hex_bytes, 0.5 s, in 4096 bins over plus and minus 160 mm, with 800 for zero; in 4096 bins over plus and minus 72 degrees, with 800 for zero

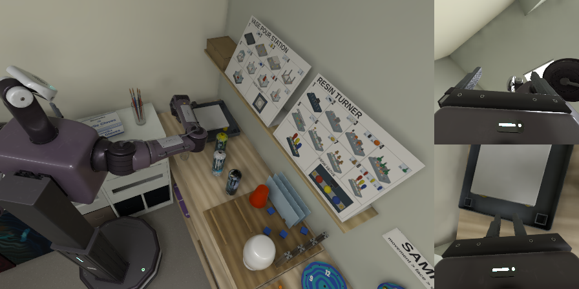R -71 1067 1030, 28 86 43, 62 18 -77, 26. L -645 745 704, 0 -100 0, -45 1 -89, 110. Base. Camera 1174, 7 78 63, 100 -9 0

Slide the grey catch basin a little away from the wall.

81F8148338007F9802C2D7CD7CB8038067FC8000009AB5A38D9
